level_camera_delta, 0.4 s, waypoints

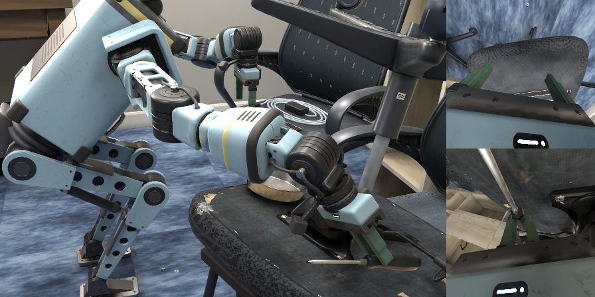R 274 537 681, 59 79 -18, -33 44 83, 19. L 80 583 1519, 0 100 0, -29 0 96, 110. Camera 1227, 1 44 90, 100 -1 0

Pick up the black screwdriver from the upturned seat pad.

R467459492500500500481 L500500500
